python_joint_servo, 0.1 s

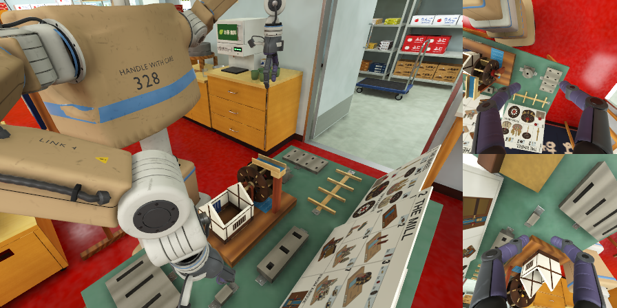R joints 92 48 -120 93 -53 13 -58, 376 -307 135, -6 26 -96, -97 -24 0, 36, tips 0 -27 146, 0 26 147. L joints 140 44 -125 124 -73 30 73, 320 308 362, 0 0 -100, 0 100 0, 66, tips 0 42 146, 0 -41 146. Torso joints 619. Base. Camera 542 -505 597, -37 75 -55, 91 41 -4
right.servo_j([1.614, 0.832, -2.091, 1.622, -0.931, 0.230, -1.013])
right.gripper.move(0.036)
right.move_thumb(0.000, -0.027, 0.146)
right.move_index(0.000, 0.026, 0.147)
left.servo_j([2.447, 0.767, -2.176, 2.165, -1.279, 0.519, 1.283])
left.gripper.move(0.066)
left.move_thumb(0.000, 0.042, 0.146)
left.move_index(0.000, -0.041, 0.146)
torso.move(0.619)
base.move(0.000, 0.000, 0.000)

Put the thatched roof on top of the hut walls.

right.servo_j([1.670, 0.845, -2.103, 1.505, -1.024, 0.271, -0.989])
left.servo_j([2.447, 0.767, -2.176, 2.164, -1.279, 0.519, 1.282])
base.move(0.000, 0.000, 0.001)
